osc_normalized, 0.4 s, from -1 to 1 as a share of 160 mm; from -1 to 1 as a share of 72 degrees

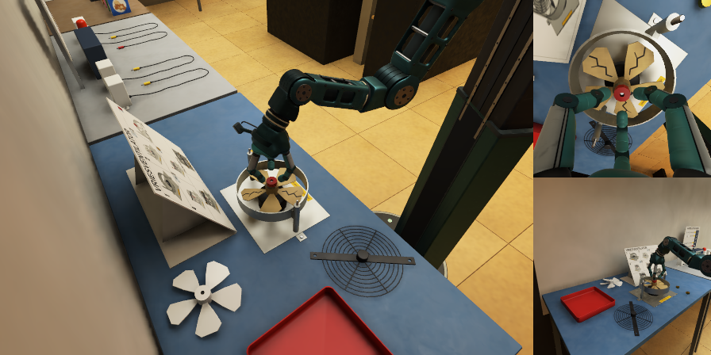R 525 137 125, 1 0 -100, -88 -48 -1, 39, tips 0 -28 152, 24 14 152, -24 14 152. Base. Camera 546 717 717, -1 -69 -72, -100 5 -4

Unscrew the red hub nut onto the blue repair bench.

[0.006, 0.007, -0.124, 0.001, 0.007, 0.002, 0.60, 0.000, 0.024, 0.005, -0.008, -0.005, 0.011, 0.012, -0.004, 0.010, 0.000, 0.000, 0.000]
